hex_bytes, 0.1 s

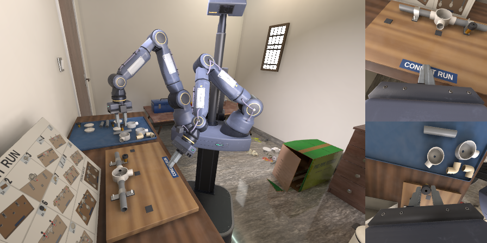R -308 342 804, 0 100 0, 74 0 67, 26. L -34 442 609, -56 73 -39, -58 -1 82, 0. Base. Camera 478, 1 36 93, 100 -4 0

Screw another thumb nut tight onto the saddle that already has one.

7F57FF80A7FC7FF7EDFFF800800800800800800FF0800800800
